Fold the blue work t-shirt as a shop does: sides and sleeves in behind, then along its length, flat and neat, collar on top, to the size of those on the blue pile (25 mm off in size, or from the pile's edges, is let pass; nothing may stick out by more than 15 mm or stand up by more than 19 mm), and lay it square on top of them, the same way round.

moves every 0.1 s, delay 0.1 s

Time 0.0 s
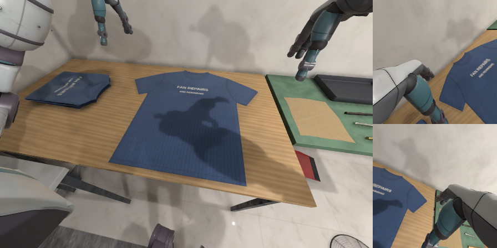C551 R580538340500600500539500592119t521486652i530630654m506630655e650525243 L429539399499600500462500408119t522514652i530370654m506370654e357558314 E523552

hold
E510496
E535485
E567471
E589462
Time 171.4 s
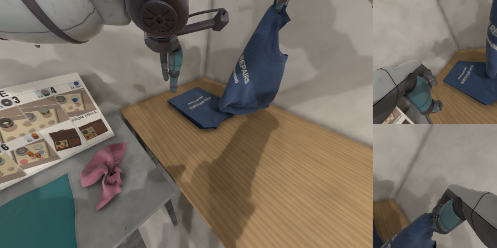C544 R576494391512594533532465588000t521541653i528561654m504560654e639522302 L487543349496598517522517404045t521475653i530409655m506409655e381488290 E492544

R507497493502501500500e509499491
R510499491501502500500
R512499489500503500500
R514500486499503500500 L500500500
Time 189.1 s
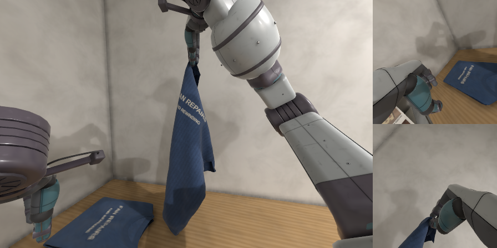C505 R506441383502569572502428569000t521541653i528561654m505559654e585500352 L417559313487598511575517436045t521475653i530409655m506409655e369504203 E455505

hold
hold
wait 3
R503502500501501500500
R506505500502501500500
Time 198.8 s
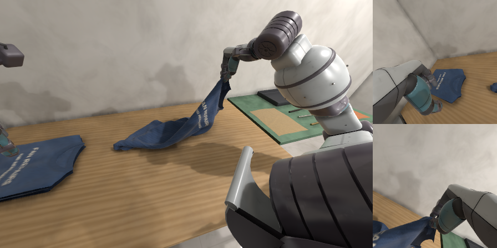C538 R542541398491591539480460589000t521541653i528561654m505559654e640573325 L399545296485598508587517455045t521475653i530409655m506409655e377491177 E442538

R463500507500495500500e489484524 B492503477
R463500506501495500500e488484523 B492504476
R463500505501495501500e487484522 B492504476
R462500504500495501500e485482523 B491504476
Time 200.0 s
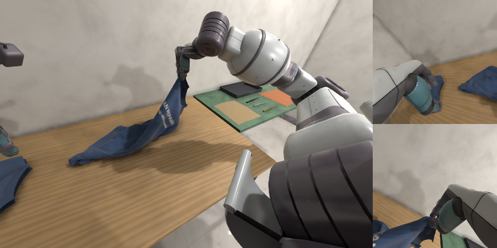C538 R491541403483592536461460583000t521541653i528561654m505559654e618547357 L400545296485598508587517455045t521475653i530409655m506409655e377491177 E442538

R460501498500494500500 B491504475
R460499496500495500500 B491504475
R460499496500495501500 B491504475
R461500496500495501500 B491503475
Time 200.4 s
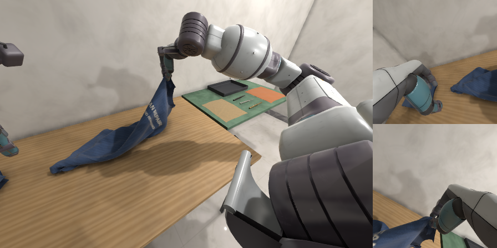C538 R474541402480592535454460579000t521541653i528561654m505559654e607538365 L400545296485598508587517455045t521475653i530409655m506409655e377491177 E442538

R462500495500495500500 B492503475
R462500495500495500500 B492503476
R462500494500495501500 B491504476
R463500493500495501500e475482509 B491504476
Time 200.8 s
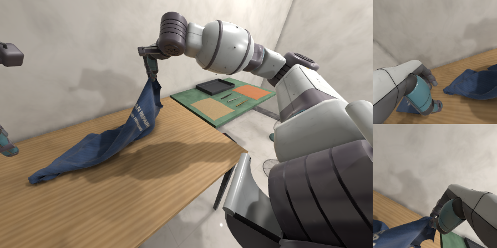C538 R456541400478592533448460576000t521541653i528561654m505559654e595530371 L400545296484598508587517455045t521475653i530409655m506409655e377491177 E442538

R464499491501495501500 B492504476
R464498492501495501500 B492503477
R465502492500495500500 B492503477
R466501492500495500500 B492503478
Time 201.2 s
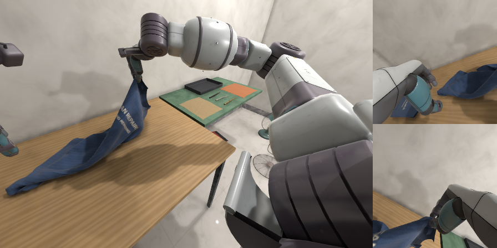C538 R440541397475591532443459571000t521541653i528561654m505559654e582523376 L400545296484598508587517455045t521475653i530409655m506409655e377491177 E442538

R467500491500496500500 B492503478
R467499490500496501500 B492503479
R468499489500496501500e474488504 B493503479
R470500490500496500500e475488503 B493503479
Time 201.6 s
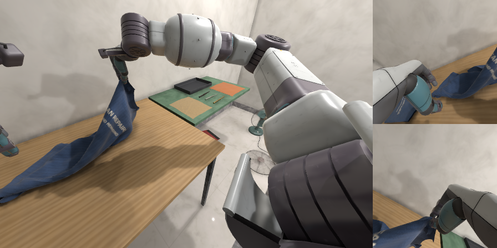C538 R425541393473591530439459568000t521541653i528561654m505559654e570518378 L400545296485598508587517455045t521475653i530409655m506409655e377491177 E442538

R470500490500495500500e475489502 B493503480
R472500490500496500500 B493503481
R473499489500496501500 B494503482
R474500489500496501500 B494502482
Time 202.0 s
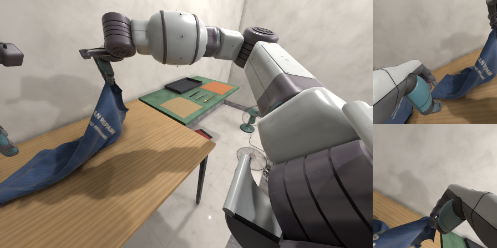C538 R412541388471591528434460564000t521541653i528561654m505559654e559512379 L400545296485598508587517455045t521475653i530409655m506409655e377491177 E442538

R475501490500497500500 B494502483
R476500490500497500500 B494502483
R477499489500497500500e480491499 B494503484
R479499490500497501500 B495502485
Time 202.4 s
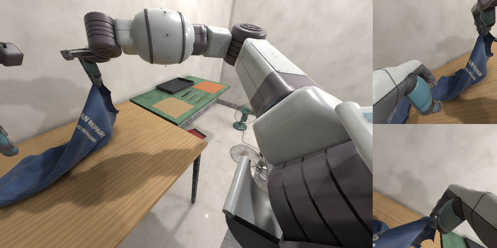C538 R401541383470591527431460560000t521541653i528561654m505559654e549510380 L400545296485598508587517455045t521475653i530409655m506409655e377491177 E442538

R480499490500497501500 B495502486
R481501492500497500500 B495502487
R482501492500497500500 B495502488
R483500491 B496502488
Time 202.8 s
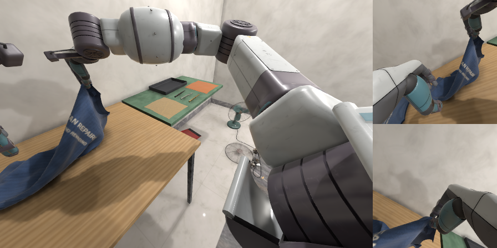C538 R392541379468591525429459557000t521541653i528561654m505559654e540508379 L400545296485598508587517455045t521475653i530409655m506409655e377491177 E442538

R485499491500498500500e486495498 B496501489
R487500493500498500500e489495498 B497501490
R488500494500498501500e489496498 B497501491
R489500495500498501500 B497501492
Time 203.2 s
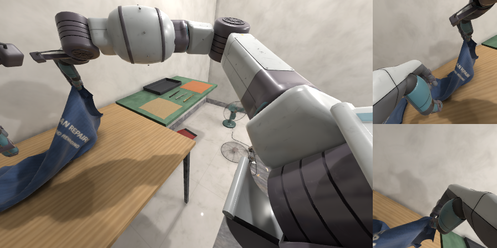C538 R385541376468591524427460555000t521541653i528561654m505559654e534507379 L399545296485598508587517455045t521475653i530409655m506409655e377491177 E442538

R490499495500498500500 B497501493
R491500494 B498501494
R493500495500499500500 B498501495
R494500497 B499501496
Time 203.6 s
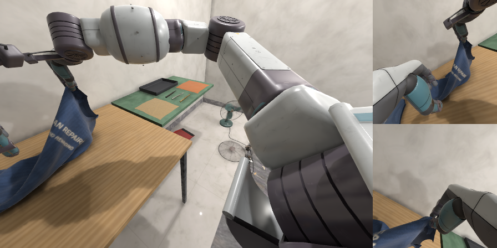C538 R380541373467591524426459553000t521541653i528561654m505559654e530506378 L399545296485598508587517455045t521475653i530409655m506409655e377491177 E442538

R496500498 B499501496
R497500498
R498500499500499500500 B499500499
hold
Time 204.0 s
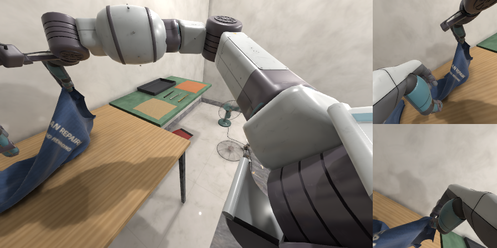C538 R379542372467591523425459553000t521541653i528561654m505559654e528506378 L399545296485598508587517455045t521475653i530409655m506409655e377491177 E442538

hold
R500500500
hold
hold
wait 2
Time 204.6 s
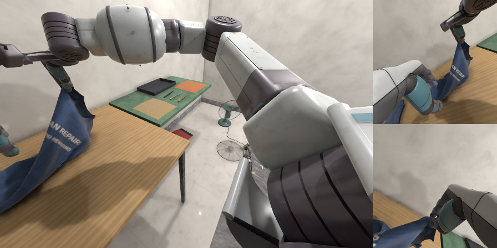C538 R378541372466591523425459552000t521541653i528561654m505559654e528506378 L399545296485598508587517455045t521475653i530409655m506409655e377491177 E442538

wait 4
E508500
E531499
E563498
E597497
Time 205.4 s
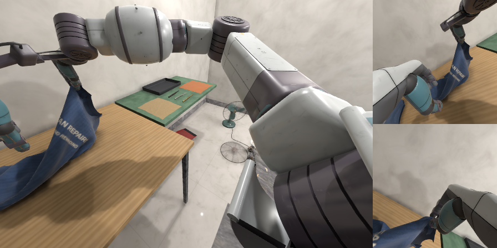C538 R388541380468591525429459557000t521541653i528561654m505559654e538506375 L404545302485598509584517449045t521475653i530409655m506409655e374491186 E446538

E624496
E639495
E642495
E631496
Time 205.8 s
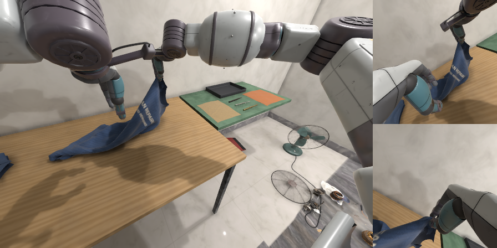C537 R479542415485591538467459585000t521541653i528561654m505559654e607506336 L454546340492598515547517414045t521475653i530409655m506409655e369491254 E476537

E609497
E576498
hold
hold
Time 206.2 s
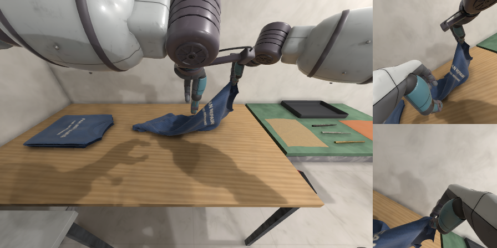C536 R563542405503591541507459591000t521541653i528561654m505559654e643507278 L507546348499598517505517402045t521475653i530409655m506409655e394492308 E502536

hold
hold
hold
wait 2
L495500505t500499500
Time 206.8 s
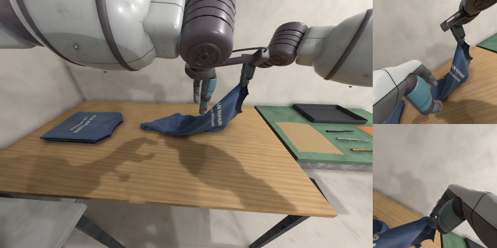C536 R569542403505591540511459591000t521541653i528561654m505559654e645507273 L512546348500598517501517402045t521475653i530409655m506409655e397492312 E504536

L490500510500501500500t500495499i500503499m500502499
L484501516500502500500t500498500i500501500m500502500
L479501521499503500500t500496500i500502500
L474502527499503500500t500492499i500505500m500503500e473511489
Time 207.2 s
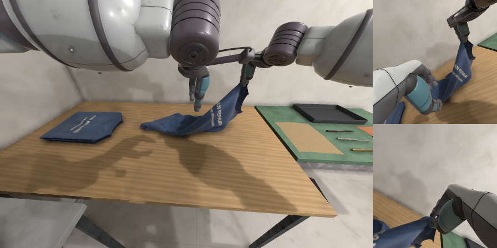C536 R569542403505591540511459591000t521541653i528561654m505559654e645507273 L507546353500599517499517401041t522472653i530411654m506411654e392494311 E504536

L471503531500503500500t500499500i500501500m500501500e471513488
L469504533500504499500t500503500i500499500m500499500e471515487
L467505535499504499500m500499500
L467506535499504500500m500499500
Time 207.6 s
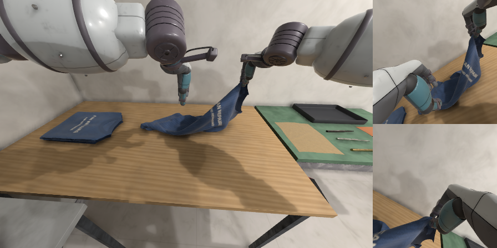C536 R569542403505591541511459591000t521541653i528561654m505559654e645507273 L494548367501599516494516401038t522471653i530412654m506412654e380500306 E504536

L469508535500504500500
L471508535500504500500e481514490
L471508535500504500500e485511491
L472509535500504500500e488510493
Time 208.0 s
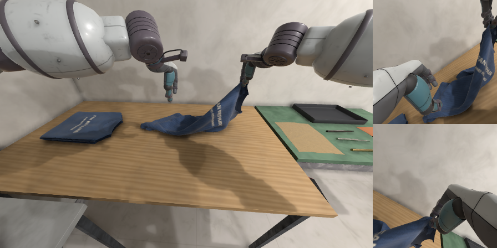C536 R569542403505591540510459591000t521541653i528561654m505559654e645507273 L481551382501599514487514402041t521473653i530411654m506411654e371506301 E504536

L473510534500504499500
L474511534499504500500
L474514534499504500500
L476517535499504500500
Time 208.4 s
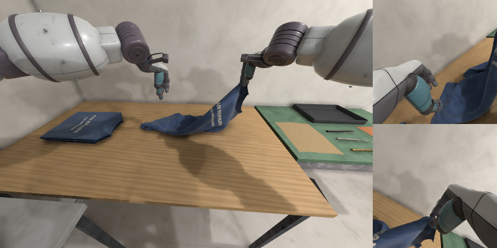C536 R569542403505591541510459591000t521541653i528561654m505559654e645507273 L469556397502599512481512403041t521473653i530411654m506411654e367511299 E504536

L476519534499504500500e500511503
L477521534499504500500e501509503
L478523533499504500500
L480526532499504501500
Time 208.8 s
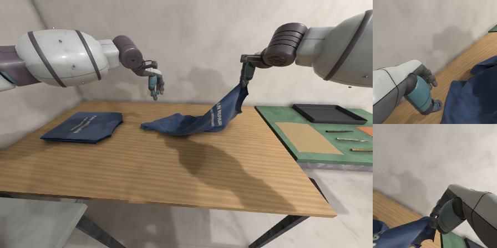C536 R569543403505591540510459591000t521541653i528561654m505559654e645507273 L458565412503600509475510404041t521473653i530411654m506411654e367517301 E504536

L482525531499504501500
L484523526500504500500
L487519521500503500500
L491514516e505505504
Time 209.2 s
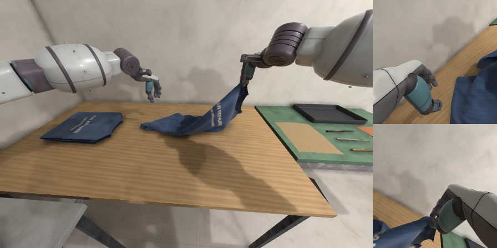C536 R569543403505591540511459591000t521541653i528561654m505559654e645507273 L450575424503600507469507405041t521473653i530411654m506411654e370523304 E504536

L494509511500501500500
L497505505
hold
hold
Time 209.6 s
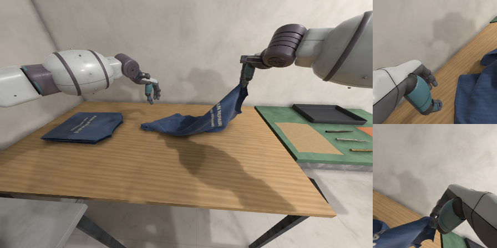C536 R569543403505591540510459591000t521541653i528561654m505559654e645507273 L448580428503600506467507406041t521473653i530411654m506411654e372526307 E504536

hold
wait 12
L502501500500502500500
L504503500500505500500
L508507499499508501500
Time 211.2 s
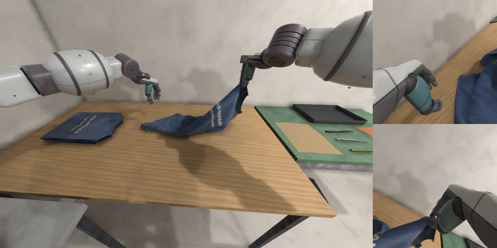C536 R569543403505591540511459591000t521541653i528561654m505559654e645507273 L449579428503600507466507406041t521473653i530411654m506411654e372526307 E504536

L510509499499511501500
L512512499499513501500
L512514499499514500500
L512516499499514500500
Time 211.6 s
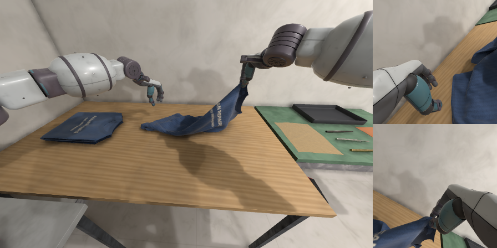C536 R569543403505591540511459591000t521541653i528561654m505559654e645507273 L453583428502600505452505412041t521473653i530411654m506411654e374529309 E504536

L510517499499514501500e508510506
L510518499499514501500
L509518499499514500500
L507520500499514500500
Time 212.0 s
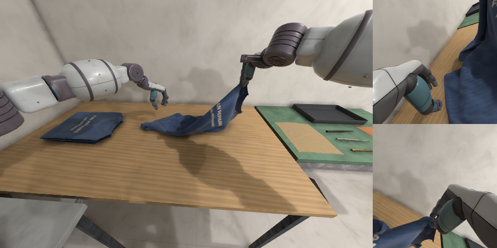C536 R569543403505591540511459591000t521541653i528561654m505559654e645507273 L457590427502600503434503425041t521473653i530411654m506411654e378534311 E504536

L506521500499513501500
L506522500499512501500
L506524500499510501500e511512506
L505524499499508501500
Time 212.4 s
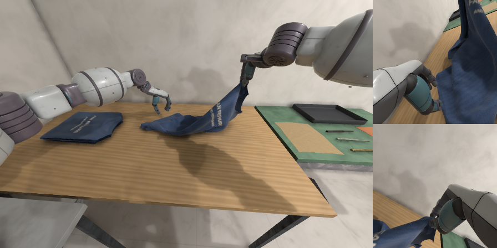C536 R569542403505591540511459591000t521541653i528561654m505559654e645507273 L460599427501600501421502439041t521473653i530411654m506411654e383541314 E504536

L504522499499507501500
L502517500500506500500
L502513500500504500500
L500507500
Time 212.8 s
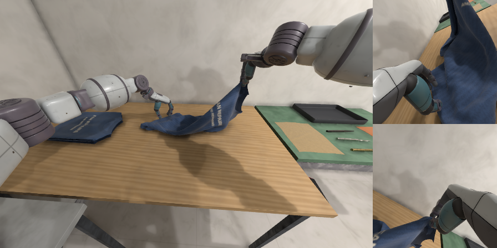C536 R569542402505591540511459591000t521541653i528561654m505559654e645507273 L462608426500600500414501449041t521473653i530411654m506411654e387546316 E504536

L500501500500501500500
hold
hold
hold
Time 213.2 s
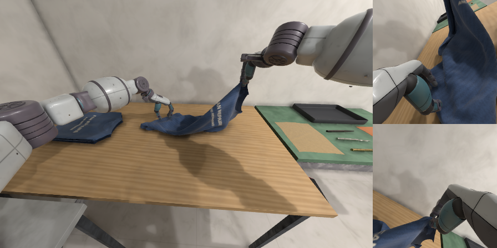C536 R569542403505591540510459591000t521541653i528561654m505559654e645507273 L462610426500600500413500451041t521473653i530411654m506411654e388547317 E504536

hold
L500503500
L500505500
L500506500
L500504500
hold
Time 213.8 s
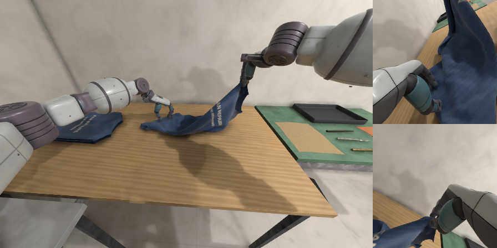C536 R569542403505591540511459591000t521541653i528561654m505559654e645507273 L462611426500600500413500450041t521473653i530411654m506411654e388548317 E504536

L500502500
hold
hold
L500503500
L500504500t500499501
Li500500501m500499501
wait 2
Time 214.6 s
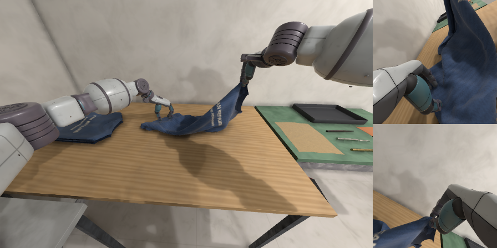C536 R569542403505591541511459591000t521541653i528561654m505559654e645507273 L462612427501600500413501450041t521473654i530412655m506411654e388549317 E504536

Li500499500
hold
Lt500496499i500503499m500502500
Lt500493499i500506500m500505500
hold
Li500505500m500505500
Lt500496500i500506500m500505500
Li500506500m500505500
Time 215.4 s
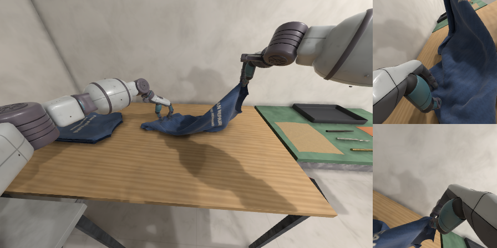C536 R569542403505591540511459591000t521541653i528561654m505559654e645507273 L463612427501600501413501450030t521467653i530417655m506416654e388549317 E504536

Lt500497500i500506500m500505500
Lt500496500i500506500m500505500
Lt500496500i500507499m500505500
Lt500496500i500507499m500505500
